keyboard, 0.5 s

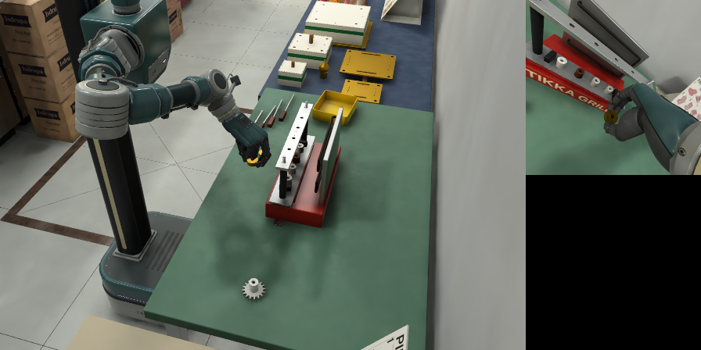R -22 794 1000, 1 100 -4, 91 -2 -41, 22, tips 15 28 124, 24 64 125, 6 66 125, -10 43 56, -22 42 51. Base. Camera 918, 0 65 76, 100 -1 0

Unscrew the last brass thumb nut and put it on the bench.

> a6 f90 w31 e10 x15
